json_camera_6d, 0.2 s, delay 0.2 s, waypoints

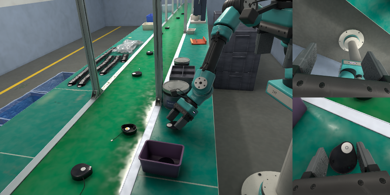R 124 107 940, -65 76 6, -40 -41 82, 60. L 304 -99 495, 5 88 47, -12 -46 88, 94. Camera 591, -5 -88 -47
{"right": {"position": [0.124, 0.107, 0.940], "rotation": [-0.646, -0.507, -0.571, -0.400, -0.412, 0.818], "gripper": 0.060}, "left": {"position": [0.304, -0.099, 0.495], "rotation": [-0.991, 0.105, -0.085, -0.125, -0.465, 0.877], "gripper": 0.094}}

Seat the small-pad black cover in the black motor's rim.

{"right": {"position": [0.124, 0.104, 0.938], "rotation": [-0.639, -0.505, -0.580, -0.414, -0.410, 0.813], "gripper": 0.054}, "left": {"position": [0.304, -0.099, 0.496], "rotation": [-0.991, 0.105, -0.085, -0.125, -0.465, 0.877], "gripper": 0.094}}
